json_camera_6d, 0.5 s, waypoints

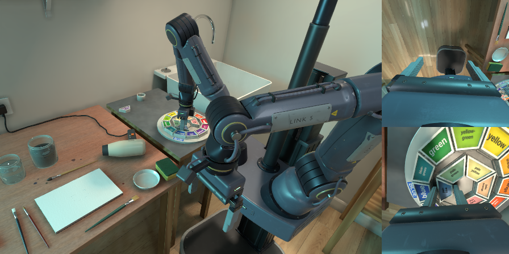R -37 -3 1247, -10 83 55, 24 -52 82, 41. L 41 174 550, -10 83 55, -60 -49 63, 110. Base. Camera 720, 10 -83 -55
{"right": {"position": [-0.037, -0.003, 1.247], "rotation": [-0.967, -0.209, 0.145, 0.235, -0.518, 0.822], "gripper": 0.041}, "left": {"position": [0.041, 0.174, 0.550], "rotation": [-0.795, 0.266, -0.545, -0.598, -0.492, 0.632], "gripper": 0.110}, "base": [0.000, 0.000, 0.000]}

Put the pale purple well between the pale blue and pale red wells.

{"right": {"position": [-0.043, -0.028, 1.235], "rotation": [-0.973, -0.197, 0.118, 0.206, -0.521, 0.828], "gripper": 0.046}, "left": {"position": [0.041, 0.174, 0.550], "rotation": [-0.795, 0.265, -0.546, -0.598, -0.493, 0.632], "gripper": 0.110}, "base": [0.000, 0.000, 0.000]}
